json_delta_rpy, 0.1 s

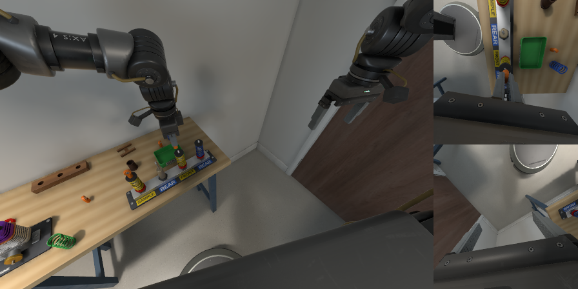R 375 -416 304, 0 0 -100, 0 100 0, 110. L 516 43 188, 0 1 -100, 99 12 0, 7. Base. Camera 126 -19 584, 64 -15 -75, -23 -97 0

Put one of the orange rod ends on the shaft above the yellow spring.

{"left": {"position": {"x": 0.7, "y": -0.2, "z": -0.2}, "grip": 0.00}}
